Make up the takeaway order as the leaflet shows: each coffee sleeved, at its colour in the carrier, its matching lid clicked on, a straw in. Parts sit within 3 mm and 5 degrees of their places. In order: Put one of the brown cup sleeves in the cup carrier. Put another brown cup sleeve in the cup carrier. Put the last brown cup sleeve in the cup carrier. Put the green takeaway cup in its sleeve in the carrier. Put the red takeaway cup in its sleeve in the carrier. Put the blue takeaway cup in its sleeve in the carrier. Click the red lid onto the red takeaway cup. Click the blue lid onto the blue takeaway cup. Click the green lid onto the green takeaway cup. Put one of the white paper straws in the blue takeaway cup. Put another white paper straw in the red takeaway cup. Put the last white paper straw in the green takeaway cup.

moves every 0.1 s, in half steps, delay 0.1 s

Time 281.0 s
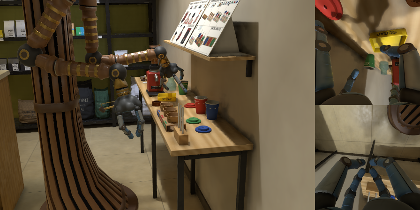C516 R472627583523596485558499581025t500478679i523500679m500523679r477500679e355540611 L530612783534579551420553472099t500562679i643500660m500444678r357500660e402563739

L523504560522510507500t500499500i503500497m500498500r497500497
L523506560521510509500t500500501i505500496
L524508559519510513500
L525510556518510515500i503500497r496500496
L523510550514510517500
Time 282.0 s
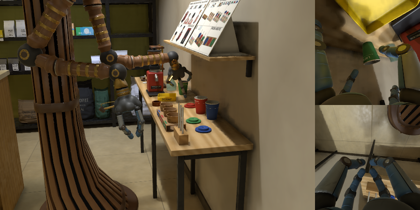C516 R472628583523596485558499581025t500478679i523500679m500523679r477500679e355540611 L542617811523572565404529501097t500559679i646500658m500442679r357500660e426560733

L504500509
L500500503500500503500
hold
hold
L500500503501502504500
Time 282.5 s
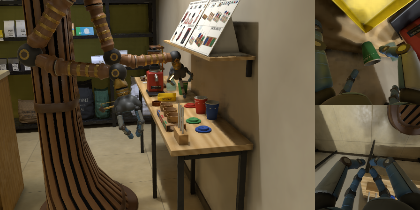C516 R472627583523596485558499581025t500478679i523500679m500523679r477500679e355540611 L543617813520574565403524503097t500559679i646500658m500442679r357500660e431559732

L504502509500504510500
L510504515497504517500
L513504518494506523500
L513504518494508523500
L509506520494506523500
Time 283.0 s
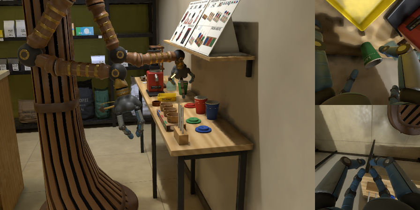C516 R472628583523596485558499581025t500478679i523500679m500523679r477500679e355540611 L545619816512578562401509508097t500559679i646500658m500442679r357500660e440556732

L507504534496504515500
L506500550
L503502549498500501500
L502504540t500496499m500502500r497500497
L502504528t500491499m500508500
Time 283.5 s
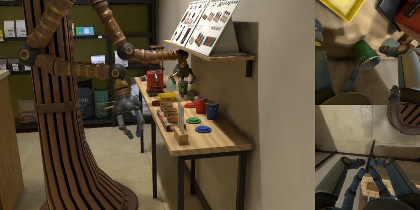C516 R472627583523596485558499581025t500478679i523500679m500523679r477500679e355540611 L547620827506580559400500510097t500559679i646500658m500442679r357500660e452552735

L500506517502500499500t500487499m500511500
L500502507t500488497m500511499
Lt500498500m500503500
Lt500490497i496500504m500516495r499500499
Lt500479493i492500506m500532487r502500502
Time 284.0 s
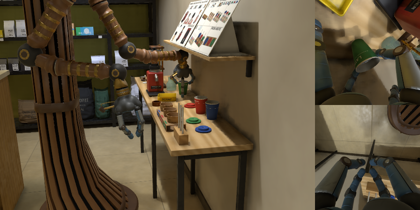C516 R472627583523596485558499581025t500478679i523500679m500523679r477500679e355540611 L548622831506580560400500510075t500547678i646500658m500452678r358500661e454550737

Lt500471487m500541479r506500505
Lt500475489i492500506m500535484r507500506
Lt500475487i492500506m499536485r508500506
Lt500477489i492500505m499533487r506500504
L496496498t500479490i492500505m498531488r505500504
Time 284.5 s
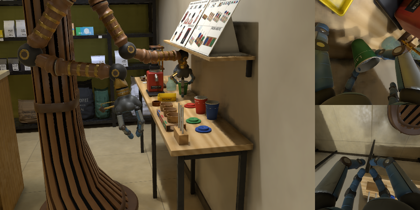C516 R472627583523596485558499581025t500478679i523500679m500523679r477500679e355540611 L548622831506580560400500510070t500543677i634500667m501454678r367500668e454550737

L498494497t500481492i492500505m499531488r505500503
Lt500482492i492500505m499530488r505500503
L499496498t500483493i491500505m499529489
Li492500504r504500502
Li494500503m499528489r504500502
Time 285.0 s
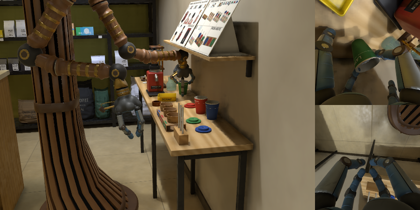C516 R472627583523596485558499581025t500478679i523500679m500523679r477500679e355540611 L548621830506580560400500510070t500543677i621500675m500453678r374500672e454551737

L498494494500502500500t500483493i496500502r504500502
L501488484500506500500r504500502
L503488469500512500500
L504492453500518500500t500484493r503500501
L505498438500524500500
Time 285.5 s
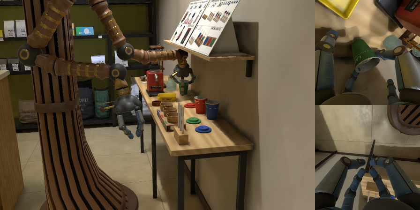C516 R472627583523596485558499581025t500478679i523500679m500523679r477500679e355540611 L549620826510580559401500517070t500543677i616500677m500453678r379500675e451552736

L508500424500532500500r503500501
L507498417500536500500r504500501
L506498415500538500500
L504496419500538500500
L499496422500538500500
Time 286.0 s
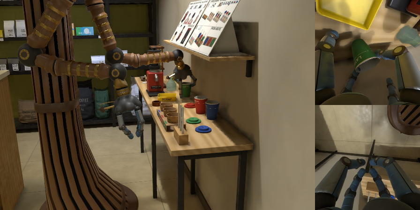C516 R472627583523596485558499581025t500478679i523500679m500523679r477500679e355540611 L551620804528580554411499546070t500544677i616500677m500454678r385500677e435558733

L497494426499538498500
L494494429499538498500
L488492435500538500500
L486490439498538501500
L481488442497538500500
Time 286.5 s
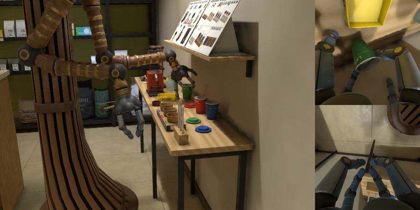C516 R472628583523596485558499581025t500478679i523500679m500523679r477500679e355540611 L551618784545580541433499575070t500544677i616500677m500454678r385500677e419562735

L476486448499538498500
L468484454500540500500
L463482458500540500500
L454480462499538498500e432498528
L441476465497538500500e426494535
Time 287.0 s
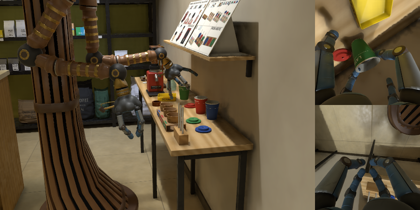C516 R472628583523596485558499581025t500478679i523500679m500523679r477500679e355540611 L543615770556580522464499593070t500544677i616500677m500454678r385500677e403563739

L429474469497536500500
L415472469500534500500
L406472463500528500500
L405474455497518500500m498528489
L414478443497506500500
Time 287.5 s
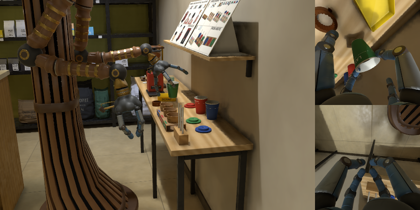C516 R472627583523596485558499581025t500478679i523500679m500523679r477500679e355540611 L522608759560580505493499600070t500544677i616500677m500454678r385500677e379559749

L428482436500492500500
L449484428500482500500
L474482421498474501500
L498480413498468501500
L518476404500464500500
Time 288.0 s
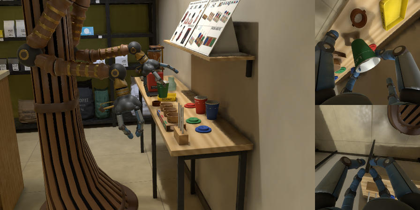C516 R472627583523596485558499581025t500478679i523500679m500523679r477500679e355540611 L507603740559580512480500598070t500544677i616500677m499454678r385500677e363554750

L530476400500464500500
L538476398500466500500
L538478398501468502500
L537480396500472500500
L533484394500478500500
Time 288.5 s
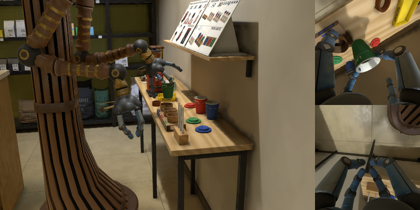C516 R472627583523596485558499581025t500478679i523500679m500523679r477500679e355540611 L516597713552580530450500587070t500544677i616500677m499454678r385500677e385561738

L526488394498482501500
L520490393498484501500
L513492393498488501500
L507496392500492500500
L502500391
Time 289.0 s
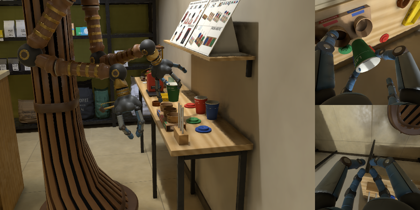C516 R472628583523596485558499581025t500478679i523500679m500523679r477500679e355540611 L522595684547579538437500578070t500544677i616500677m499454678r385500677e412562727

L497502392498498501500
L494502394t500484494m501528489
L491504401
L491506414
L490508434
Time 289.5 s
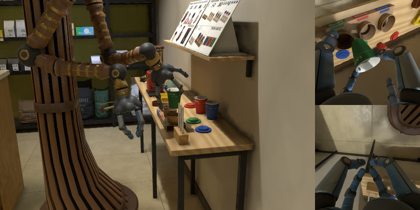C516 R472628583523596485558499581025t500478679i523500679m500523679r477500679e355540611 L521597655546579540436499576070t500544677i616500677m501454678r385500677e430557713

L493508456t500483493m498528488
L496506476
L494502492
L497498500498502501500
hold
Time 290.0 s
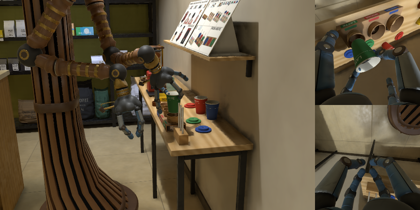C516 R472628583523596485558499581025t500478679i523500679m500523679r477500679e355540611 L520599646546580539436499577070t500544677i616500677m500455678r385500677e435555707

hold
L497498502
hold
L496500505
hold
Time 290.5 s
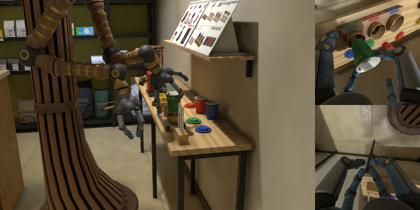C516 R472628583523596485558499581025t500478679i523500679m500523679r477500679e355540611 L520599646546580539436500577070t500544677i616500677m500455678r385500677e434555707

hold
hold
L500512503
L502528503
L501538502
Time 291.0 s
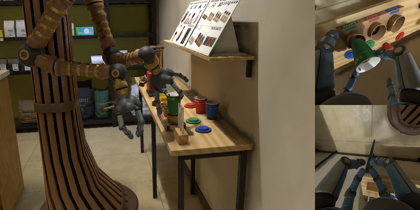C516 R472628583523596485558499581025t500478679i523500679m500523679r477500679e355540611 L520601646546580539436499577070t500544677i616500677m500455678r385500677e434555708

L498540501
L497542502
L497542502499502498500
L498540501
L498534501
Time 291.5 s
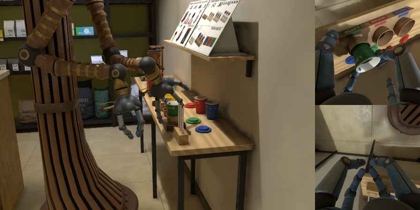C516 R472628583523596485558499581025t500478679i523500679m500523679r477500679e355540611 L521613646547580539436500577070t500544677i616500677m499455678r385500677e433555708

L498526501m500528489
L496520501
L496516501
L497514502
hold
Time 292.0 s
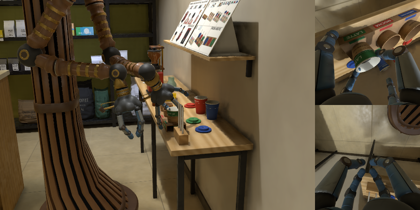C516 R472628583523596485558499581025t500478679i523500679m500523679r477500679e355540611 L521621646547580539437500577070t500544677i616500677m500455678r385500677e433555708

hold
L498500501t500487495m500521492
Lt500496499m500507498
Lt500500501m500500501
Lt500501502m500499501
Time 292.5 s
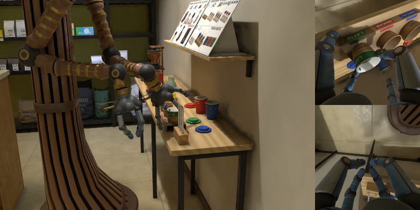C516 R472628583523596485558499581025t500478679i523500679m500523679r477500679e355540611 L521621646547580538437500577072t500546677i616500677m499454678r385500677e433555708

Lt500501501m500498500
Lt500502501m500498500
Lt500506500i509500496m500494500r491500496
Lt500509500i517500491m501492500r480500490
Lt500507500i517500490r482500490
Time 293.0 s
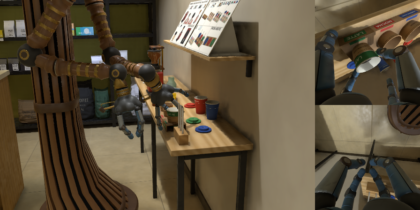C516 R472628583523596485558499581025t500478679i523500679m500523679r477500679e355540611 L521621646547580538437500577082t500551679i621500675m499450679r380500675e433555708

Lt500503500i515500490r484500489
Li512500491r487500490
Li511500491r489500492
hold
Li505500496r497500498
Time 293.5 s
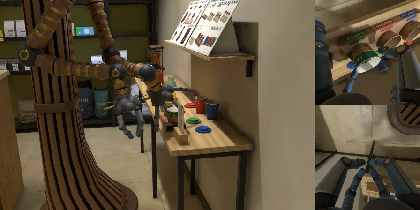C516 R472628583523596485558499581025t500478679i523500679m500523679r477500679e355540611 L521621646547580538437500577092t500556679i643500661m500444679r356500659e433555708

hold
hold
L497494502r499500499
L497480502r498500498
L500466503t500502500m500497500
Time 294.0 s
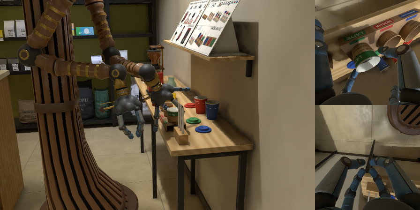C516 R472628583523596485558499581025t500478679i523500679m500523679r477500679e355540611 L520620646547580538437500577092t500556679i646500657m500444679r356500659e433555708

L506458513499504506500t500503500
L514458524500510510500r497500497
L523462540500518514500
L529466555501524519500
L529468563499528520500
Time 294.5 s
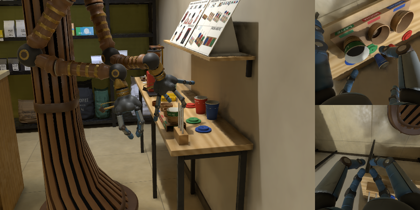C516 R472628583523596485558499581025t500478679i523500679m500523679r477500679e355540611 L525610652543584533446495584097t500559679i646500658m500442679r356500660e432556712

L529470565498530518500
L525474570499532516500
L523478574498534511500
L517482576497534510500
L515484580497534507500
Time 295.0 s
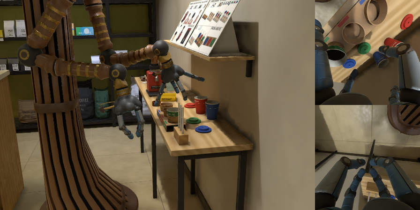C516 R472628583523596485558499581025t500478679i523500679m500523679r477500679e355540611 L532603671537591518476490597097t500559679i646500658m500442679r356500660e427559721

L515490580497534502500
L513496581497534500500
L512500580496534498500
L514504578497534495500
L517512576494534492500
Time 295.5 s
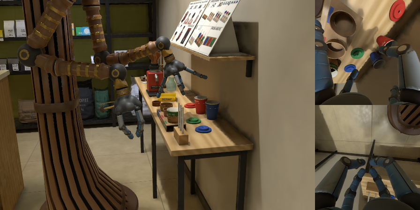C516 R472628583523596485558499581025t500478679i523500679m500523679r477500679e355540611 L536602692539592502509494599097t500559679i646500658m500442679r356500660e417562729

L519520572493534490500
L522528570494532487500
L528534564492532486500
L530538557490530485500
L534540549490526485500
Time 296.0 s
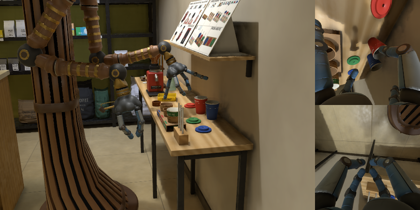C516 R472628583523596485558499581025t500478679i523500679m500523679r477500679e355540611 L544609709546587482540498592097t500559679i646500658m500442679r356500660e409563733

L528534536493520490500
L519522521494514495500
L509510509
L501502502
L497498500500500497500
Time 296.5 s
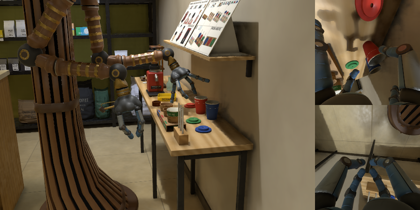C516 R472628583523596485558499581025t500478679i523500679m500523679r477500679e355540611 L550616716548583471552500585097t500559679i646500658m500442679r356500660e412562734

hold
hold
hold
hold
L499498498
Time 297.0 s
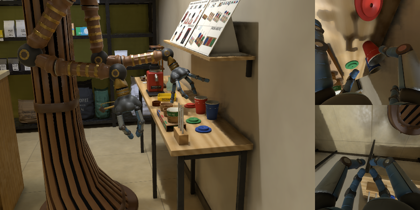C516 R472628583523596485558499581025t500478679i523500679m500523679r477500679e355540611 L550616716549582471552499585097t500559679i646500658m500442679r356500660e412562734

L499498498
L499498498
hold
hold
hold
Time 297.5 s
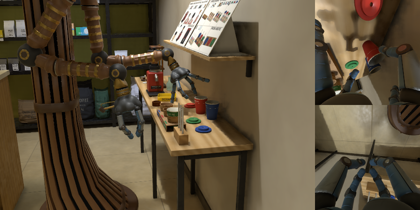C516 R472628583523596485558499581025t500478679i523500679m500523679r477500679e355540611 L550616716549582471552499585097t500559679i646500658m500442679r356500660e412562734

L509508509497504500500
L521518512495510496500
L533520506497510495500
L541516493497508495500
L542508480
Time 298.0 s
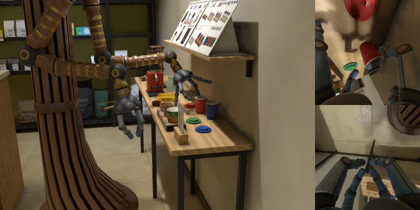C516 R472628583523596485558499581025t500478679i523500679m500523679r477500679e355540611 L555619717549581466557500582097t500559679i646500658m500442679r356500660e416562735

L539504475t500497500m500503500r498500498
L527506479t500491500m500508500
L517506486t500487499m500512500
L507504493t500488496m500512497
Lt500496499m500506499
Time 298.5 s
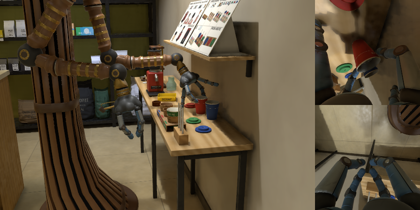C516 R472628583523596485558499581025t500478679i523500679m500523679r477500679e355540611 L564622711549580465558500581078t500548679i646500658m500450679r357500661e426560735

Lt500488497i497500503m500518495r500500499
Lt500478492i493500506m500532487r503500503
Lt500476490i492500507m500534485r506500505
Lt500475488i492500506m499534486r507500505
Lt500477489i492500506m499532487r507500505
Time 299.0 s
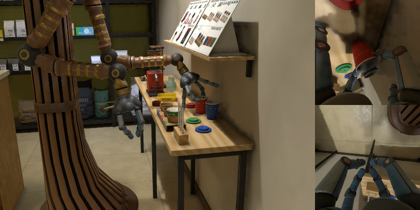C516 R472628583523596485558499581025t500478679i523500679m500523679r477500679e355540611 L564622711549580465558500581070t500544677i639500663m501455678r362500665e426560735

Lt500479490i492500506m499531488r506500504
Lt500480491i492500505m499530488r507500504
L498496501t500481492i493500504m499530488r507500504
Lt500482493i496500502m499529489r507500504
Li494500503r507500504
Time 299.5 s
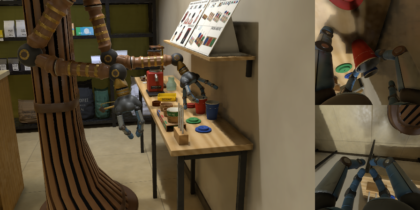C516 R472628583523596485558499581025t500478679i523500679m500523679r477500679e355540611 L565622711549580465558500581070t500543677i627500672m500454678r374500672e426560735

Li493500504m499528489r506500503
Lr505500502
L494490499500498500500t500482492i495500502m499529489r504500501
L488480496500496500500r504500501
L478470489500492500500
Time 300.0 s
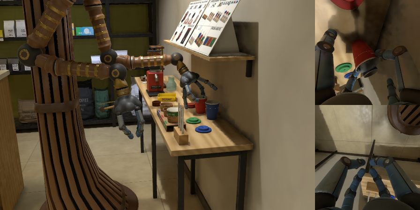C516 R472628583523596485558499581025t500478679i523500679m500523679r477500679e355540611 L564621711549580465557500582070t500544677i619500676m500454678r382500676e426560735

L463462482500486500500i497500501r502500501
L450452474500480500500
L440442467500476500500
L434438458500476500500
L433438454500476500500
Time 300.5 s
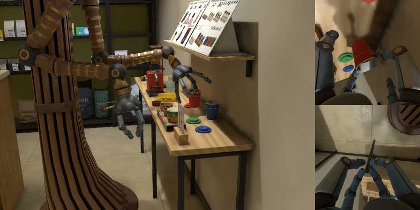C516 R472628583523596485558499581025t500478679i523500679m500523679r477500679e355540611 L552608705554580474543500590070t500544677i616500677m500454678r385500677e413562733

L437440449500480500500
L441442444500486500500
L441454441500492500500
L442470438
L439488438500504500500
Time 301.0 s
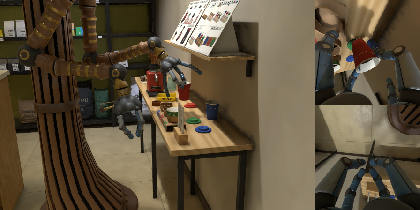C516 R472628583523596485558499581025t500478679i523500679m500523679r477500679e355540611 L536594690558580482529500596070t500544677i616500677m500454678r385500677e399563733

L432504438500508500500
L432514445500508500500
L439516455500506500500
L453518467e470496513
L468518479498504501500
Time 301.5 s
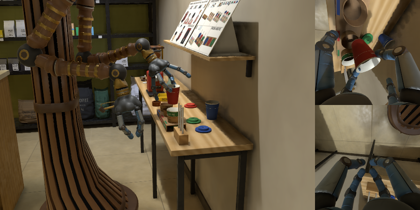C516 R472628583523596485558499581025t500478679i523500679m500523679r477500679e355540611 L519596675557580480534500594070t500544677i616500677m500454678r385500677e389562734

L483514490
L494504499
hold
L498498501
hold
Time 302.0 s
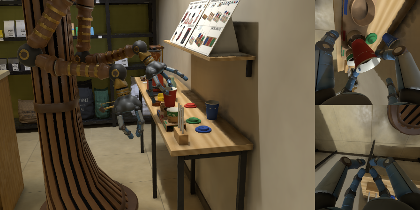C516 R472628583523596485558499581025t500478679i523500679m500523679r477500679e355540611 L516599673556580479535500594070t500544677i616500677m500454678r385500677e386561735

hold
hold
L500498503
hold
hold
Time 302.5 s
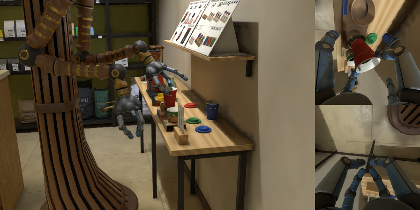C516 R472628583523596485558499581025t500478679i523500679m500523679r477500679e355540611 L516599673556580479535500594070t500544677i616500677m500454678r385500677e386561735

hold
L502514499
L502528496
L500538497
L498542501
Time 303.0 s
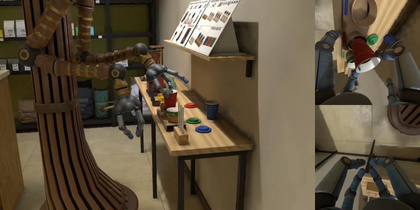C516 R472628583523596485558499581025t500478679i523500679m500523679r477500679e355540611 L517603672556580479535500594070t500544677i616500677m500454678r385500677e386561735

L497544502
L497544502499500498500
L497542502
L497536502
L498528501
